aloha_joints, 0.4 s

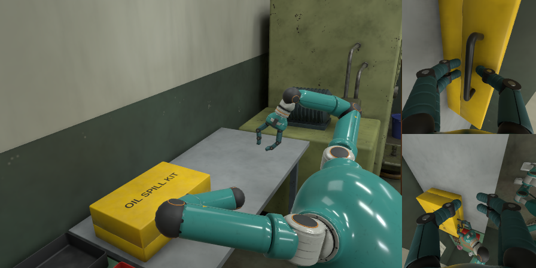R joints 122 116 -59 130 119 -81 -134, 391 -289 1086, 39 24 -89, -91 0 -41, 28, tips 0 -23 145, 12 22 147, -12 22 146. L joints 122 61 -95 138 31 -90 -68, 539 109 946, 87 0 -50, 50 0 87, 27, tips 0 21 144, 12 -23 147, -12 -22 147. Torso joints 384. Base. Camera -75 895 1643, 52 -77 -37, -84 -53 -6
[2.128, 1.072, -1.663, 2.401, 0.549, -1.569, -1.183, 0.21, 0.000, 0.021, 0.144, 0.012, -0.023, 0.147, -0.012, -0.022, 0.147, 2.132, 2.030, -1.024, 2.271, 2.078, -1.419, -2.343, 0.22, 0.000, -0.023, 0.145, 0.012, 0.022, 0.147, -0.012, 0.022, 0.146, 0.384, 0.000, 0.000, 0.000]

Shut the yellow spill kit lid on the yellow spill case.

[2.138, 1.072, -1.653, 2.432, 0.565, -1.601, -1.172, 0.30, 0.000, 0.032, 0.147, 0.012, -0.023, 0.146, -0.012, -0.023, 0.146, 2.131, 2.030, -1.025, 2.271, 2.078, -1.419, -2.344, 0.24, 0.000, -0.024, 0.145, 0.012, 0.023, 0.147, -0.012, 0.023, 0.147, 0.384, 0.000, 0.000, 0.000]
